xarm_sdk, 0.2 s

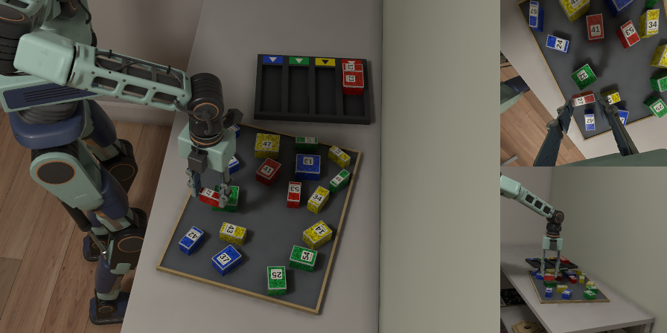R 270 -398 95, 0 -1 -100, 77 -63 1, 49. Base. Camera 113 -1249 1288, 17 59 -79, 97 -25 2
arm.set_servo_cartesian([270.4, -397.7, 95.0, 179.6, 0.2, 50.8])
arm.set_gripper_position(303)
base.move(0.0, 0.0, 0.0)

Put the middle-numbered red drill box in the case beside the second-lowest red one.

arm.set_servo_cartesian([314.2, -371.4, 104.3, 180.2, 0.2, 52.8])
arm.set_gripper_position(267)
base.move(0.0, 0.1, 0.0)
